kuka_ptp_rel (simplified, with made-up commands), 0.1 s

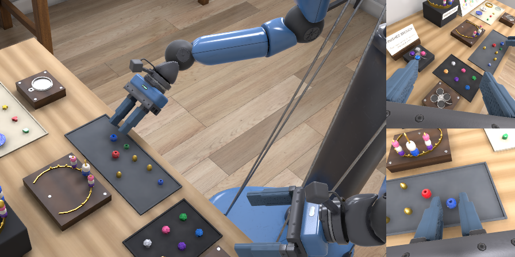R joints 17 -14 97 38 -39 131, 506 -256 41, 79 16 -59, 20 -98 0, 27. L joints 22 -6 120 53 -87 121, 492 190 222, 57 -63 -53, -74 -67 0, 94. Torso joints 747. Base. Camera 858 444 861, -44 -54 -72, -84 53 12

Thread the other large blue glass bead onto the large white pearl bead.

R: PTP_REL {A1 -0.60, A2 0.74, A3 -1.52, A4 0.11, A5 0.98, A6 -0.03}
